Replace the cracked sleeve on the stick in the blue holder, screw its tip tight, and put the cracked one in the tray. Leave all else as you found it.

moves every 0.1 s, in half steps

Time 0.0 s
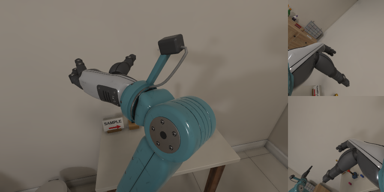C533 R601540311401487507507496600096t515488623i521606624m504606625e666594231 L478526332488493599599500512096t515512623i521394624m504394625e480596280

hold
B504500502
B514499507
B527498515
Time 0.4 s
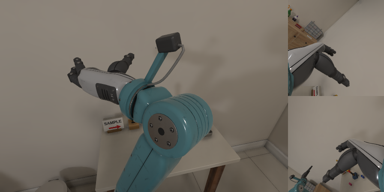C533 R600539313401487506506495600096t515488623i521606624m504606625e666594234 L477526333487493599599499513096t515512623i521394624m504394625e480596282

B539497522
B549497527
B557497530
B561497533
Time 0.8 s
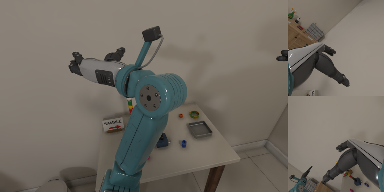C533 R595540337401487498499495600096t515488623i521606624m504606625e667594263 L470526348479493598598500521096t515512623i521394624m504394625e477596297

B561497534
B558497532
B553497529
B545498525
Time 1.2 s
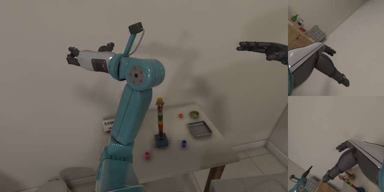C533 R584540370402487487488496599096t515488623i521606624m504606625e664594300 L459526367469493595595500531096t515512623i521394624m504394625e472596315

B535498520
B523499513
B510499505
hold
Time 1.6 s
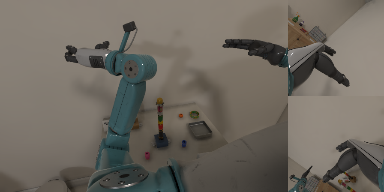C533 R579540380402487484484496599096t515488623i521606624m504606625e661594316 L455527373466493594594500534096t515512623i521394624m504394625e469596322

hold
hold
hold
hold
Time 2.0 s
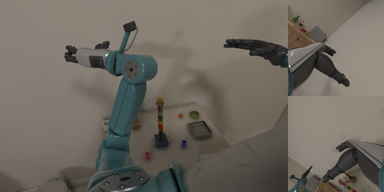C533 R580540379402487484485496599096t515488623i521606624m504606625e661594315 L455526372466493594594500534096t515512623i521394624m504394625e469596322

hold
E499501
E484508
E455522
E422538
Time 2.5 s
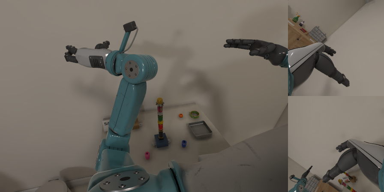C533 R580540379402487484485496599096t515488623i521606624m504606625e661594316 L455526372466493594594500534096t515512623i521394624m504394625e469596322

E399550
E394553
E409545
E441529
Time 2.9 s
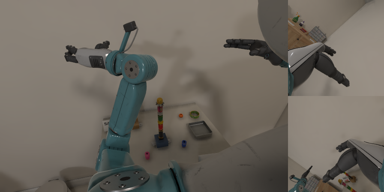C533 R580540379402487484485496599096t515488623i521606624m504606625e661594316 L455526372466493594594500534096t515512623i521394624m504394625e469596322

hold
hold
hold
hold
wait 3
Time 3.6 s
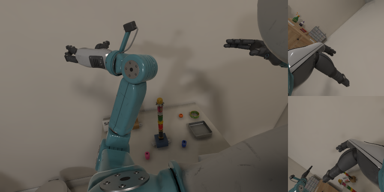C533 R580540379402487484485496599096t515488623i521606624m504606625e661594316 L455526372466493594594500534096t515512623i522395624m505394625e469596322

hold
Li501500500m501500500
Li502500500
Li502500500m502500500
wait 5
Ri499500500m500495500
Ri497500500m500471496
Ri495500500m501447477
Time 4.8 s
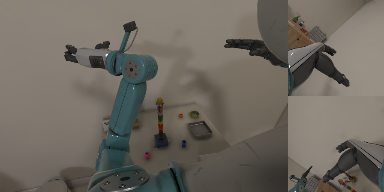C533 R580540379402487484485496599096t515488623i521606624m504603625e661594316 L455526372466493594594500534096t515512623i523394624m506394625e469596322

Ri495500500m502448460
Rm502469456
Rm501489471
hold
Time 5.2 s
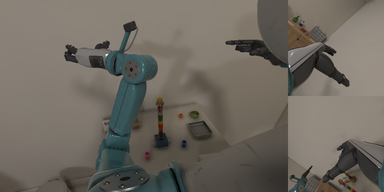C533 R580540379402487484485496599072t515488623i515605624m506545582e661594316 L455526372466493594594500534096t515512623i523394624m506394625e469596322

hold
hold
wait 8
R498498498498500502500
R496492496493496507500
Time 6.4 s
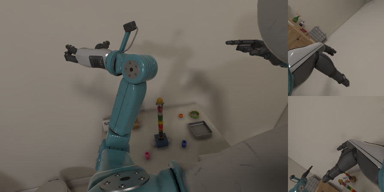C533 R580540379402487484485496599072t515488623i515605624m506543575e661594316 L455526372466493594594500534096t515512623i523394624m506394625e469596322

R493484491487490515500e502496504
R489474487478486522500e503492506
R488464483469482529500e503490506
R488456479458476536500e503488508
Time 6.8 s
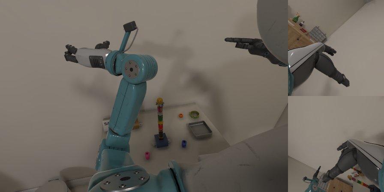C533 R578534376407469478475508596072t515488623i515605624m506543575e662593317 L455526372466493594594500534096t515512623i523394624m506394625e469596322

R488452479448470543500e503486510
R488450483437464548500e503484512
R491450489427460551500e503482512
R494456497417456553500e505480513
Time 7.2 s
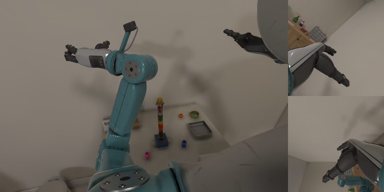C533 R576523373427435479449531581072t515488623i515605624m506543575e662590319 L455526372466493594594500534096t515512623i523394624m506394625e469596322

R495464506409452554500e505480513
R493476515400448555500e507478513
R492492525391448554500e507476511
R487510535385448552500
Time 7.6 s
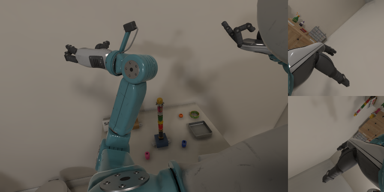C533 R576516377465409523410539519072t515488623i515605624m506543575e664585322 L455526372466493594594500534096t515512623i523394624m506394625e469596322

R483528537381448551500
R478548538377452549500
R473566532375456547500
R472578523375462545500
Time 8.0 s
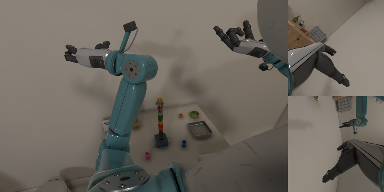C533 R572526387475448582406494467072t515488623i515605624m506543575e665580324 L455526372466493594594500534096t515512623i523394624m506394625e469596322

R470588515376468541500e511470507
R474594504380476539500e514466505
R478596494384484535500e512470503
R481594484391490532500e508476503
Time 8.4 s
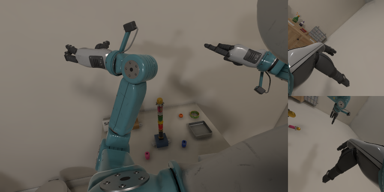C533 R567546390465511593420445476072t515488623i515605624m506543575e667575325 L455526372466493594594500534096t515512623i523394624m506394625e469596322

R484588476401496527500e508478503
R490578473412500522500e506480503
R495568471422504517500e506482501
R496558474432506514500e504484500
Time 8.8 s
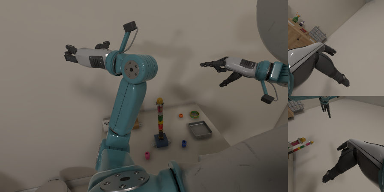C533 R563568383455565562434430526072t515488623i515605624m506543575e668571325 L455526372466493594594500534096t515512623i523394624m506394625e469596322

R498546476447506511500e504488500
R500534482461506506500e504492500
R501522488474504504500
R501508492
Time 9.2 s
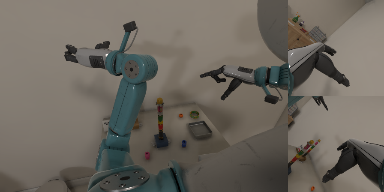C533 R563576378453578541440438550072t515488623i515605624m506543575e669570325 L455526372466493594594500534096t515512623i523394624m506394625e469596322

R500504496496500500500
R500500500
hold
hold
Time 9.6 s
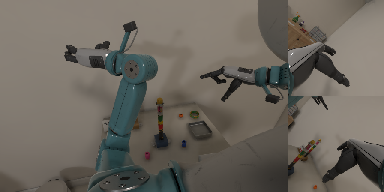C533 R563576377453579540440439551072t515488623i515605624m506543575e669569325 L455526372466493594594500534096t515512623i523394624m506394625e469596322

hold
L498498500
L496492500504498504500
L494482499507496509500
L490474497511494511500e498500500
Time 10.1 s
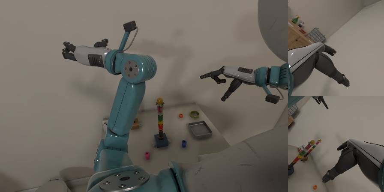C533 R563576377453579540440438551072t515488623i515605624m506543575e669569325 L454524372464488593593502536096t515512623i523394624m506394625e468596322

L488464495513492515500e498500500
L486456495516490520500e494498499
L487448493520488526500e488498497
L491444491519486530500e488498497
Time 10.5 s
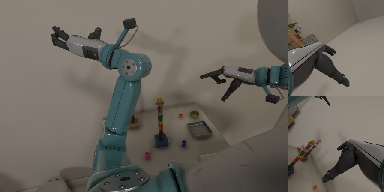C533 R563576377453579540440438551072t515488623i515605624m506543575e669570325 L451515371461474588590510543096t515512623i523394624m506394625e467596322

L497438490521486536500e486496495
L503432488520486540500e484496495
L509430489520486546500e482496494
L519432492517486552500e481496492
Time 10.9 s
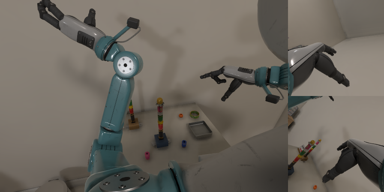C533 R563576377453579540440438551072t515488623i515605624m506543575e669569325 L452498368464448577577531556096t515512623i523394624m506394625e464595321

L530436499513486557500e479496492
L541442508506488561500e479494492
L550454519502488564500e479494492
L557468531496488568500e477494490
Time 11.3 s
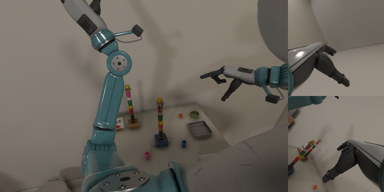C533 R563576377453579540440438551072t515488623i515605624m506543575e669569325 L463486370484433573551558564096t515512623i523394624m506394625e460593320

L560484548485488571500e475492490
L558502564477488570500e475492490
L553526579467488569500e475490490
L543548594458490566500e475488490
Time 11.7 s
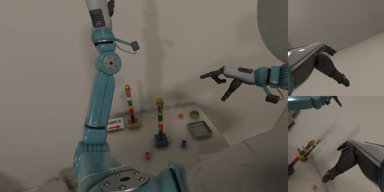C533 R563576377453579540440438551072t515488623i515605624m506543575e669570325 L476488385508447584508584553096t515512623i523394624m506394625e455592318

L538570606450492562500e478486494
L546588611442498557500
L568604611436510556500
L597616597435522556500e492458521
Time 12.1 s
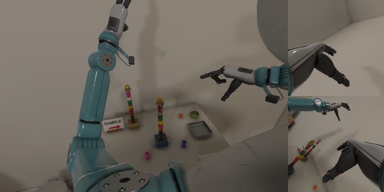C533 R563576377453579540440438551072t515488623i515605624m506543575e669570325 L489509409524492597469594515096t515512623i523394624m506394625e452587319

R500500500 L618622573434532556500e505454533
L631626542438542557500e513452537
L623624516442544559500
L601620489446546559500
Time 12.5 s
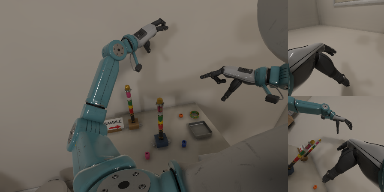C533 R563576378453579540440439551072t515488623i515605624m506543575e669570325 L515538416541546579433574492096t515512623i523394624m506394625e454578326

L577612469450546558500e511444529
L554600455455544554500e510444525
L531588447459542550500e508446521
L511572443461540549500e512448519
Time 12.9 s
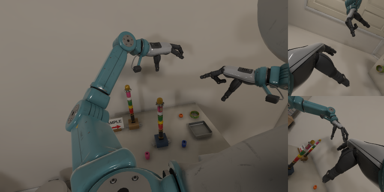C533 R563576377453579540440438551072t515488623i515605624m506543575e669570325 L524560405535582546408540499096t515512623i523394624m506394625e456567331

L495558443464536545500e512450517
L483544444468534539500e511454513
L475532447471532533500e509458511
L470520451473528530500e509462509
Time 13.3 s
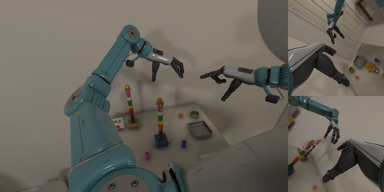C533 R563576377453579540440439551072t515488623i515605624m506543575e669570325 L519570393518596520402515516096t515512623i523394624m506394625e458557334

L470514457475524526500e509466507
L471506463480520522500e508470505
L473502469484516519500e507474507
L478500476487512515500e506480505
